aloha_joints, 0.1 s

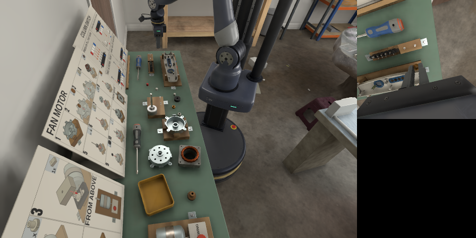R joints 101 29 92 0 58 -41, -23 -414 83, 0 0 -100, -87 -50 0, 13. Torso joints 442. Base. Camera 946 45 652, -64 -20 -75, -35 93 5
[1.767, 0.513, 1.614, -0.003, 1.014, -0.718, 0.12, 0.442, 0.000, 0.000, 0.000]

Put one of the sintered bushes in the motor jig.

[1.673, 0.424, 1.710, 0.000, 1.011, -0.626, 0.00, 0.442, 0.000, 0.000, 0.000]
